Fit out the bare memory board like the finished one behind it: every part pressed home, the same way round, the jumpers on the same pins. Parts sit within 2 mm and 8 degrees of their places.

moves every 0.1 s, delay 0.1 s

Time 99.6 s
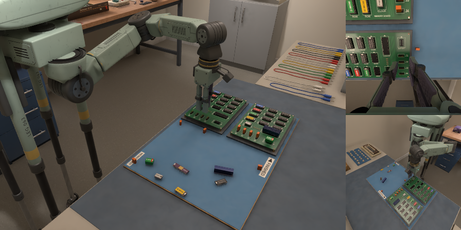C535 R525624441500600501441501419027e469577512

R483502439
R483503439e527496465
R483503440500501501500
R483504438
R483505439499501500500
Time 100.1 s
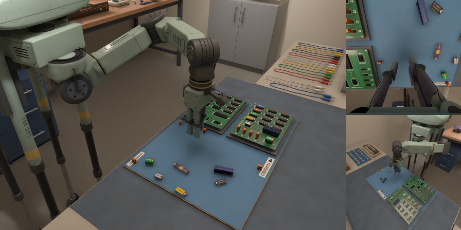C535 R516625409500600501439500421027e483574495

R482507438499502499500e526508453
R483508440e526516451
R484510441499501500500
R486511447
R488511456499501500500
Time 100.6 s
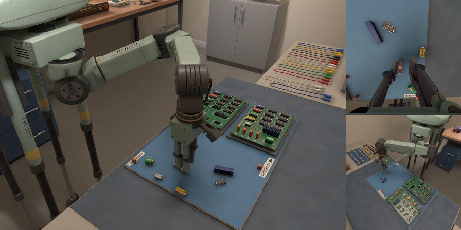C535 R507630377500600501438500422027e495576469

R491512468
R495510482
R499505492
hold
R500500501
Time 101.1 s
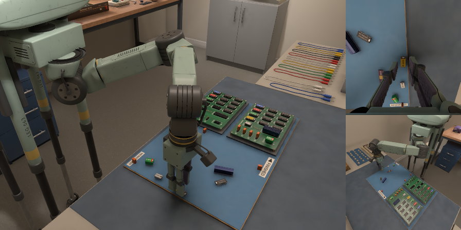C535 R503634365500600500437500422027e498578455

hold
R500504500
R501511500
R501514500
R500511500
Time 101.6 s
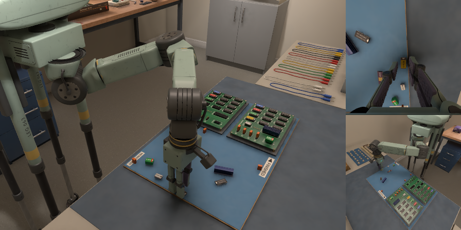C535 R503637365500600500437500422027e498579455

R500505500
R500502500
hold
hold
hold
R500500500500500500473
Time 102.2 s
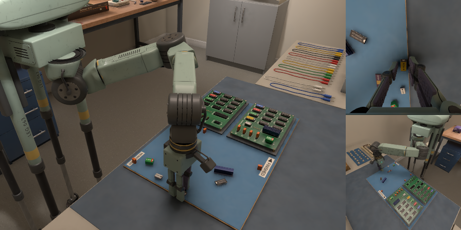C535 R504639365500600500437500422027e499580455

hold
hold
hold
hold
hold
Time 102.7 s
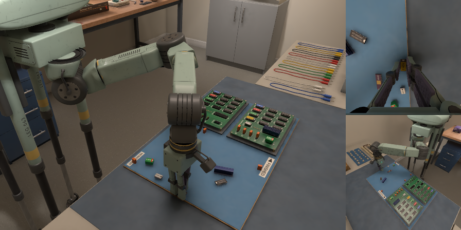C535 R504639365500600500437500422015e499580455

hold
hold
hold
hold
R500489500
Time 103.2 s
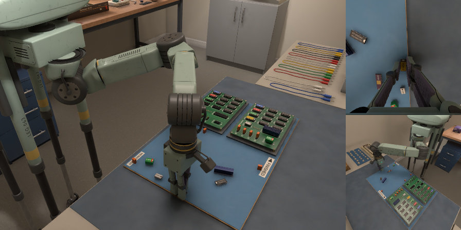C535 R504639365500600500437500422015e499580455

R500479503
R503477514
R507483527
R512487543500499500500
R514489556
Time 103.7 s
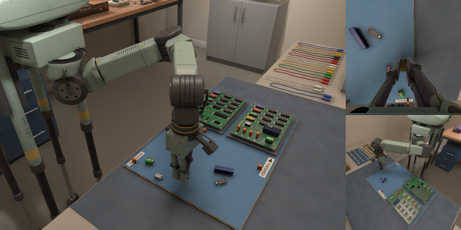C535 R505630373500600500437500422015e497576461

R516491563
R516493565501499501500e482506553
R517495566501498501500
R517496565501498500500
R517498566
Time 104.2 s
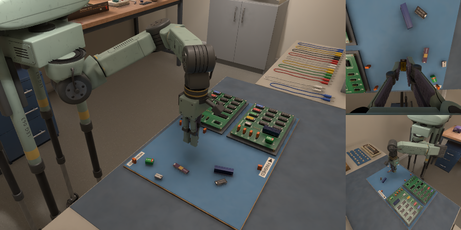C535 R514626406500600499439499421015e488578489

R516499565501499500500
R516500566
R516501564501498500500
R517502566
R517503564e469499526
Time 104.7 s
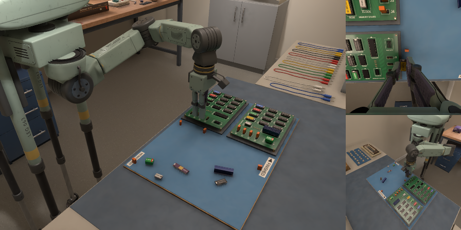C535 R523626440500600500441500419015e473582511

R516505560500499500500e471496521
R514507554e477499516
R510510541501499500500e485506512
R507511527501499500500
R504507514
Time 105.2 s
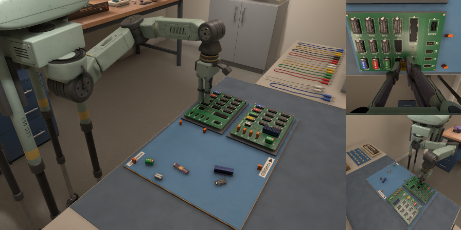C535 R530630467500600500442500418015e460583522

hold
R500500500
hold
hold
hold
R500503500
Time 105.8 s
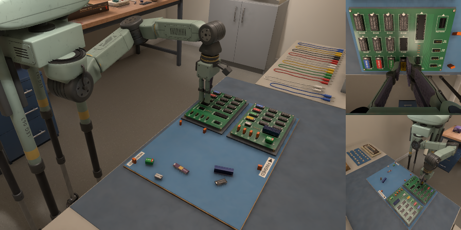C535 R530631469500600500442500418015e459585523

R500506500
R500507499
R500505499
R500504500
R500503500
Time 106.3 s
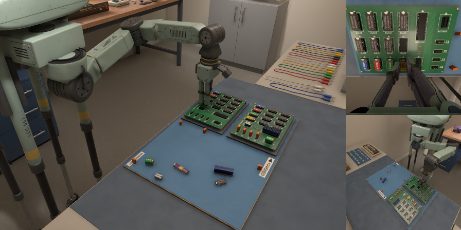C535 R530633469500600500442500418015e459586523

R500502500
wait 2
R500505500
R500508500
R500511500
R500513500
